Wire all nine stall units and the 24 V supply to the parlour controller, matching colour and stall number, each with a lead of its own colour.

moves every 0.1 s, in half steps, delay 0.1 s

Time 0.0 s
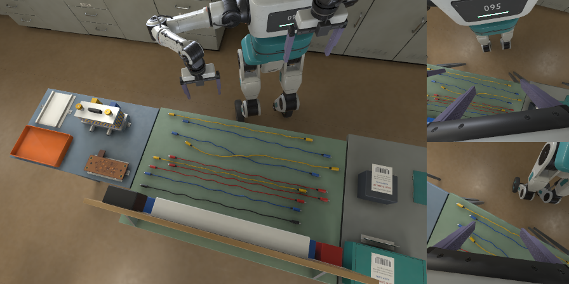C568 R467728398500600500599500510128e423684455 L564671393500600500599500510128e625622433

hold
R500494500 L500494500
R500482500e500482500 L500482500e500482500
R500464500e500466500 L500464500e500464500
R500452500e500452500 L500454500e498456499
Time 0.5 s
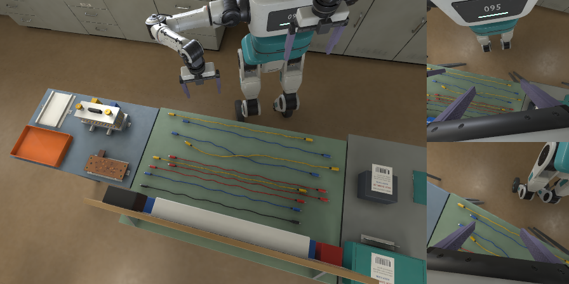C568 R467725398500600500599500510128e423682455 L564668393500600500599500510128e624620433

R500450500e500446500 L500450500e496458501
R500456500e500454500 L500456500e498460501
R500462500e500464500 L500462500e500462500
R500468500e500470500 L500468500e502462499
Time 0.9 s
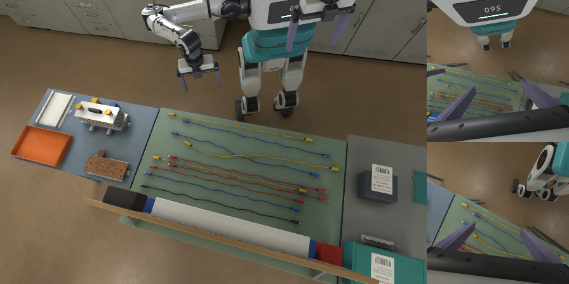C568 R467715398500600500599500510128e423671455 L564657393500600500599500510128e624611433

R500480500e500482500 L500480500e507468498
hold
hold
hold
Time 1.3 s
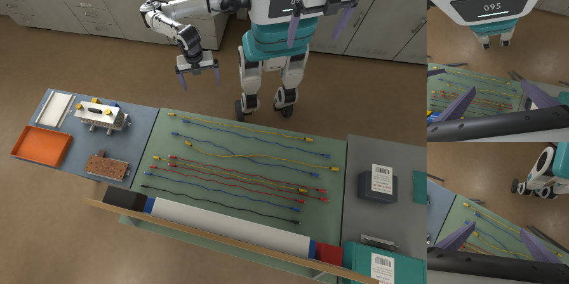C568 R467711398500600500599500510128e423667455 L564654393500600500599500510128e625604433

hold
hold
B500500497
B500500487
B500500472
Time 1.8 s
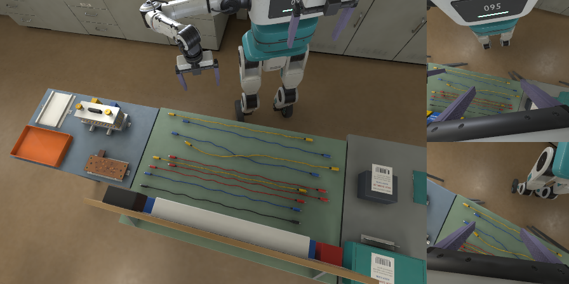C568 R466711398500600500600500510128e423667455 L564654393500600500600500510128e625604433

B500500458
R498500501 B500500447
L498500501 B500500438
R499500502 B500500432
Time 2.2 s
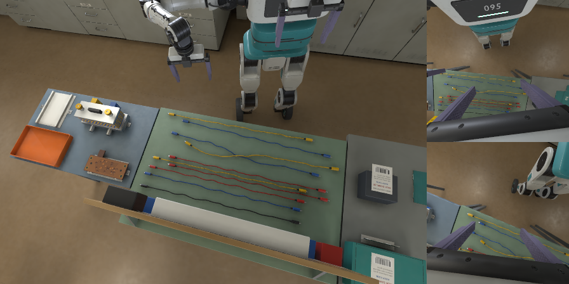C568 R456711410500600500600500498128e420667472 L552654393500600500600500498128e618604425

B500500430
B500500430
R500500500 B500500433
B500500440
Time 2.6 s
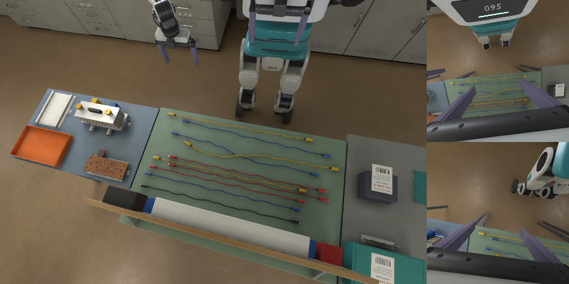C568 R442711434500600500597500476128e421668502 L532654397500600500597500476128e603605414

B500500450
B500500461
R501500498 B500500474
L501500498 B500500488
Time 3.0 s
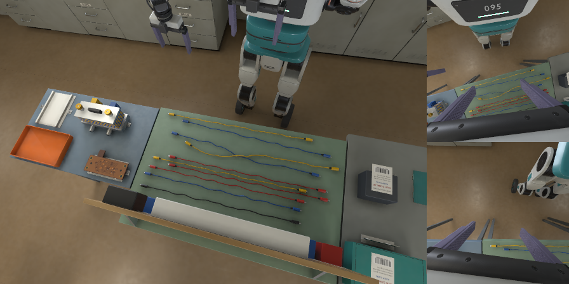C568 R435711453500600500592500461128e425668524 L518654402500600500592500461128e591604408

R501500498 B505500498
L502500499 B515500501
B528500501
B540500500
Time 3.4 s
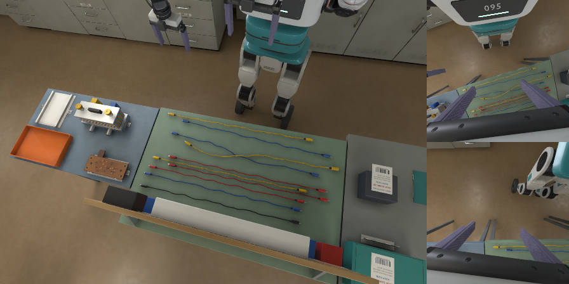C568 R434711453500600500591500459128e425667524 L516653401500600499591500459128e588604405

B549500500
B556500500
B560500500
L499500498 B562500500
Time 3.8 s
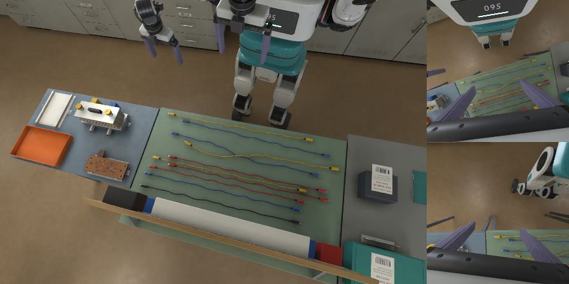C568 R424711431500600500591500459128e413667498 L506654378500600500591500459128e577604379

B561500500
B557500500
B551500500
B544500500
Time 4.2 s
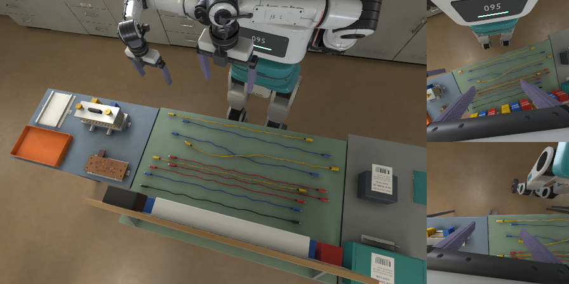C568 R413711406500600500591500459128e403667475 L495654353500600500591500459128e566605355

B534500500
B522500500
B509500500
B501500508
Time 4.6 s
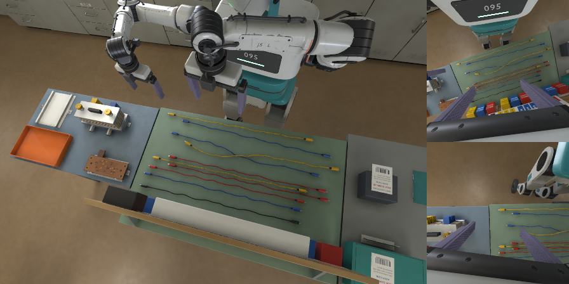C568 R407712393500600500591500459128e398666465 L489654341500600500591500459128e562605345

B499500525
R501498498 L502500499 B499500541
R502500494 B500500548
B501500543
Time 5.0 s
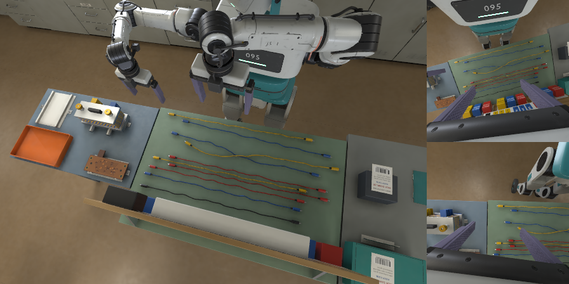C568 R410711386500600500594500466128e396666456 L495654339500600500594500466128e568604348

B501500529
hold
R498500501 L498500501
hold
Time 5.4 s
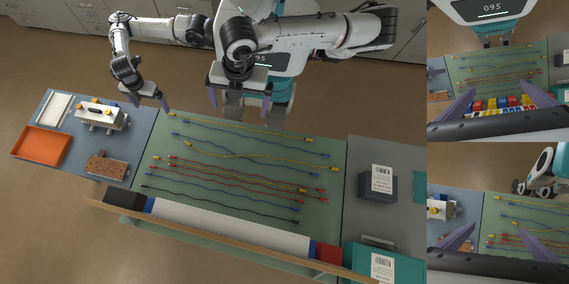C568 R414711374500600500597500475128e394665443 L504654336500600500597500475128e575605352

R500500500
hold
L500500500
hold
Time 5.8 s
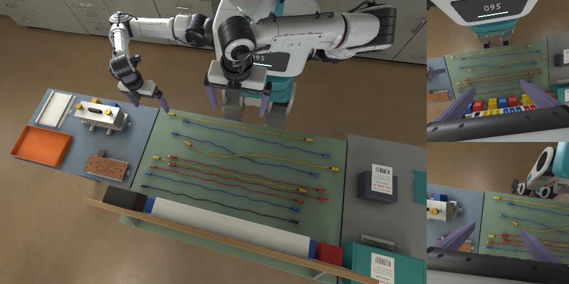C568 R414711375500600500597500474128e394666443 L503654336500600500597500474128e574605352

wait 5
Re498512493
hold
Re498530491
Re499546481
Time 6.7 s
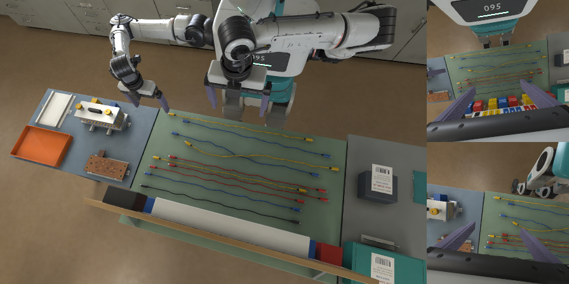C568 R414711375500600500597500474128e394668443 L503654336500600500597500474128e574605352

R501502498500498500460e500544477 L501502498500502500460
R496506491503492503460 L509514490503506497460
R495514482507486504460e496498470 L519530478504512493460
R491518473509482507460e496498463 L528542468505518491460
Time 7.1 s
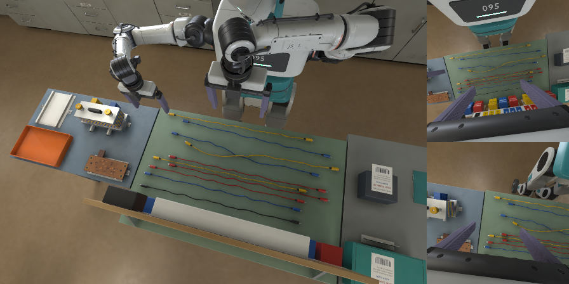C568 R414712374499600501597501477115e393676438 L504655335501600501596499472122e574606351

R490522468510478507460e496496455 L531550465507522490460
R489526466510476507460e498490449 L534556462508524488460
R488530461512472510460e499492446 L538564455508528486460
R487532459514468510460e502498440 L541568451509530484474
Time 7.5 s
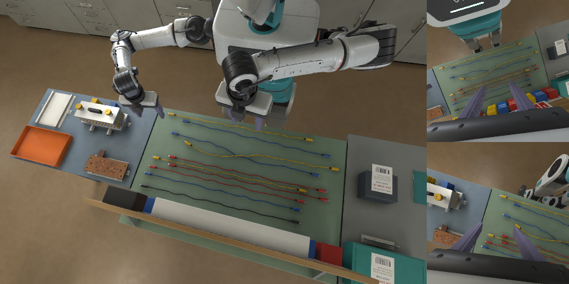C568 R412717367494599508600507493078e393675428 L511666327510599505590493457054e576611344

R487532457514466510472e507502440 L543570450509532484500
R487534457514466510500e508502442 L543572450509532484500
R487536459514468510500e510502444 L543574452509532484500
R487536459514468510500e511502447 L541572451509532484500
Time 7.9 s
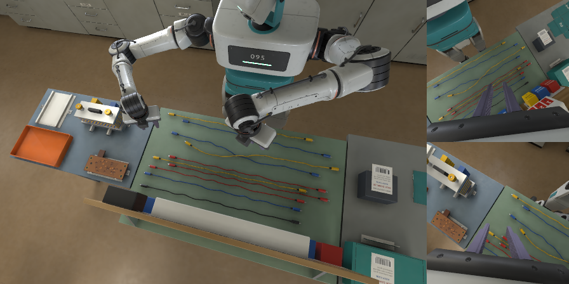C568 R409724358483597517597514520048e394675415 L520681316523597508576487436028e575619336

R487536457514468510500e515508446 L541572451507530483500
R487536459513468512500e516510451 L542574454507530483500
R488538461514466510500 L540574453508532486500
R489536459514466510500 L540574453508532486500
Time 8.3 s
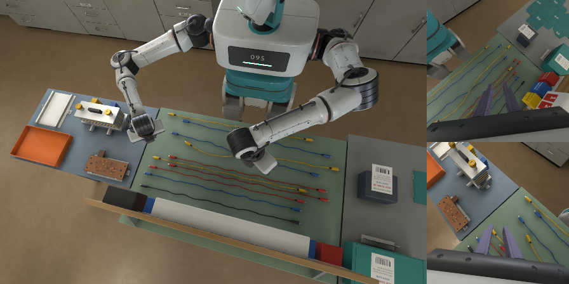C568 R406732348470593522588517545028e397676403 L530698306537592507556484419028e573629330

R489538459514468510500 L540574453509532484500e486540484
R489538459514468510500 L538576455509532484500
R488538461512468510500 L537576457506532485500
R490540462512466510500 L537578457506532485500
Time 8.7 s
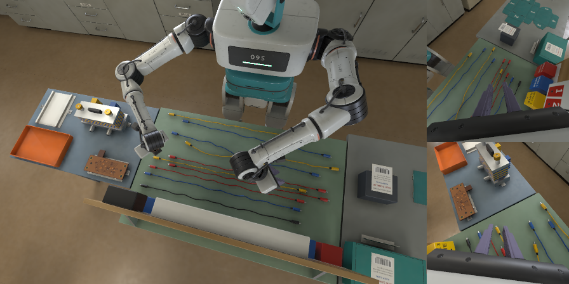C568 R403742338456587523570516570028e403680390 L540717294551586503529486405028e570643325

R490540462514466510500e522506465 L537578458509532484500
R489540459514468510500 L534580460509532484500
R489538459514468510500 L532582459508532486500e481550495
R491540464514466510500 L532582461508532486500e483556495
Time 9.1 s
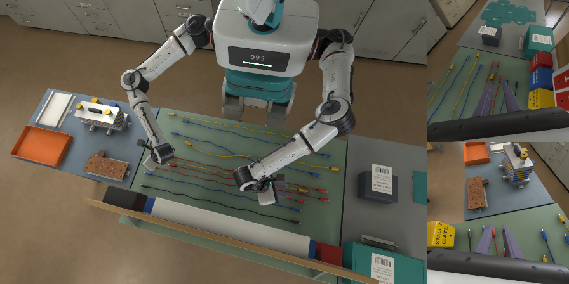C568 R401750330446581520551513585028e407681384 L547733286560580496507490401028e567652323

R491540464514466510500 L531582465509532484500e493570496
R490540464512468510500e516508486 L527584470506530485500e495574496
R491538466512470510500e522516481 L524584474505524489500e498572501
R493532473510474509500 L518572480504518493500e501572502
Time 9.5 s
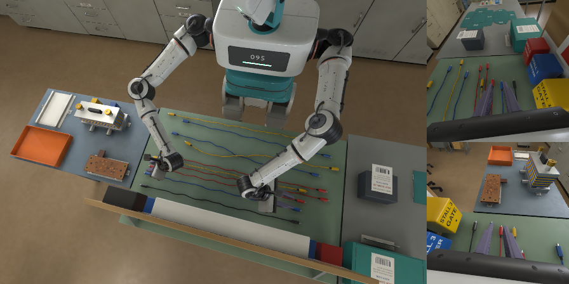C568 R398759322435575514527506596028e413684378 L554752278567573486483498402028e564667322

R495524480507482506500 L512554487e501554504
R498516487503488503500 L506536493
R500506494502494501500 L501516498
R501502498
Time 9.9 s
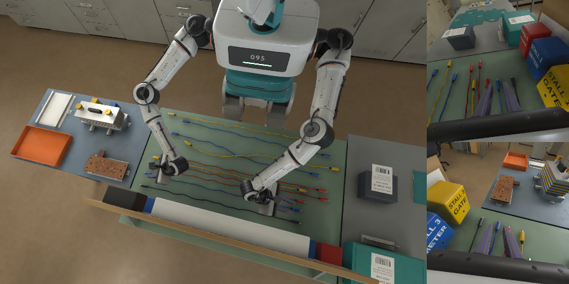C568 R397765317430571508512500599028e417687375 L557765275568571483475500403028e564679324

hold
hold
R487510502500508500500 L511508497
R476520506500514500500 L522520496
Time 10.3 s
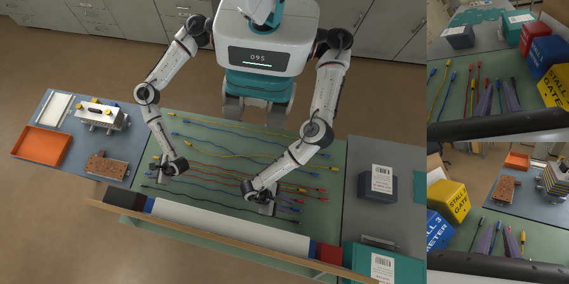C568 R397765317430571508511500599028e417687375 L557765275568571482475500403028e564679324

R476528506500516500500 L524530496
R477530506500516500500 L518532497e513528504
R484528504500510500500 L513528498e509530505
R493524502 L509522498
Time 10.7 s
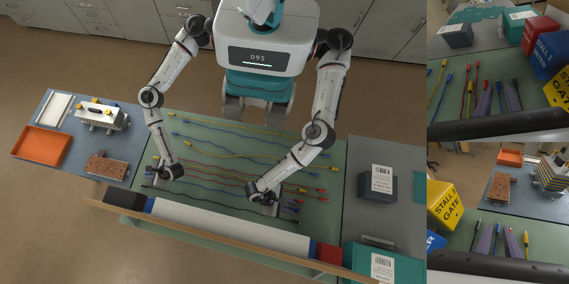C568 R392770318431571517523500597028e421691373 L561770274568571482475500403028e567683324

R498514499 L500512500
hold
hold
R498504499500500500472 L499508502500502500472
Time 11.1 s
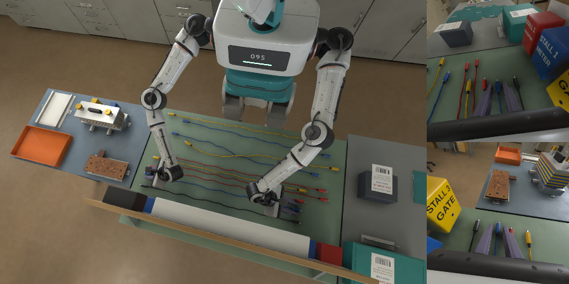C568 R391773318431571517525500597028e422692372 L562773274569571482475500403028e567686324

hold
hold
hold
hold
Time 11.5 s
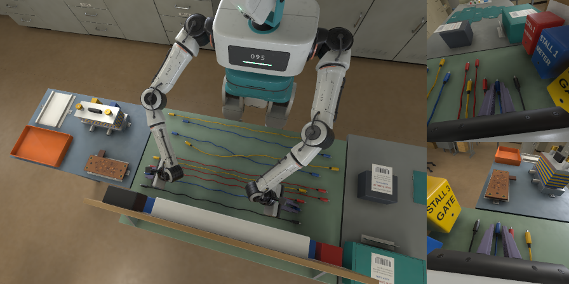C568 R391773319431571517525500597013e422692372 L562772274569570481474500403013e567686324

hold
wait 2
R507484498498498499500 L494492498
R518464495499494498500 L487474501501502502500
R530450490495484496500 L480456503499510502500
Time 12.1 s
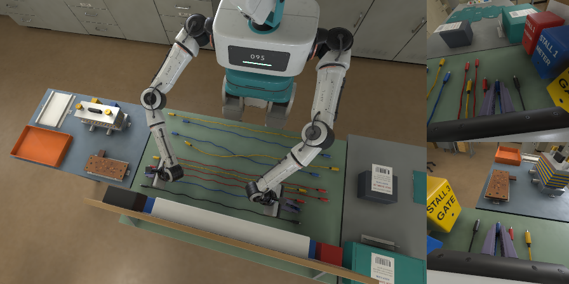C568 R392772318431571517524501597012e421692373 L562772274569570481474500403013e567685324

R540448491490472493500 L476450506499520502500
R547454488488468492500 L475452507500524500500
R551462488488468492500 L473456507500526500500
R554468484488468492500 L471458508500526500500e510454494
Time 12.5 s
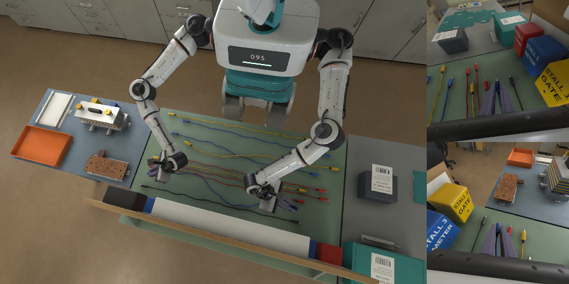C568 R400761316433574499506507600012e412685379 L557762275565571472461499408013e572676321

R556472485488468492500 L469460508499526502500
R558476485488468492500 L467462507499528502500
R561480484488466492500 L465462507499528502500
R561482482488466492500 L460464507499526502500
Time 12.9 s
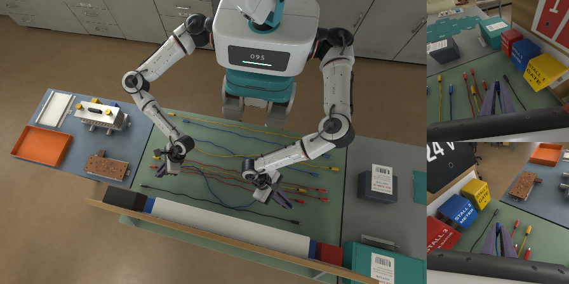C568 R415754312442577472478518596012e406681386 L549752277555572457440498420013e575664320

R561484484488468492500e484488518 L460466507500526500500
R563486485488468492500e487490515 L460466507500526500500
R563488483488466492500e489496518 L460468507499526502500
R563490483488466492500e491500516 L460470509499528502500
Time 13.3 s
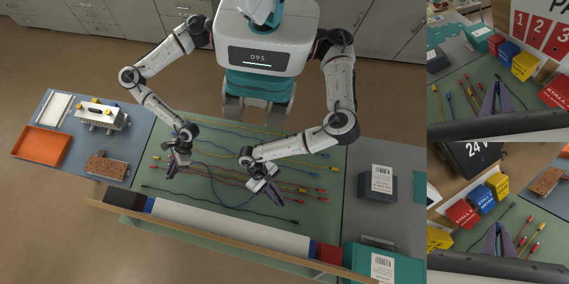C568 R429750308457576451456529585012e403679390 L540744278545572446425497434013e575658321

R563492485486466492500e491500518 L458470509499528502500
R563492483486466492500 L457470506499526502500
R563494483488468492500 L458472509498526501500e496472505
R563496483488468492500 L458472509498528501500
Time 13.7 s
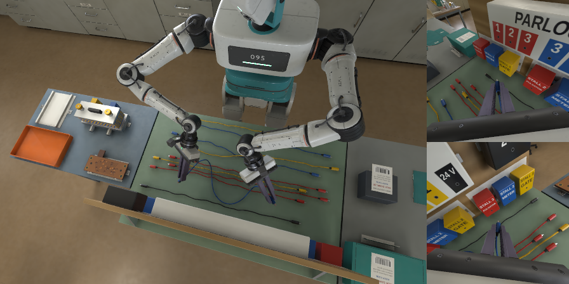C568 R441748305473572436440539570012e402680393 L532738280533572439414496449013e576654321

R564496481488466492500 L456472508499528502500
R566496481488466492500 L454472508499526502500
R567498477486466492500 L452472507499528502500
R572500473486468492500 L446470507499532502500
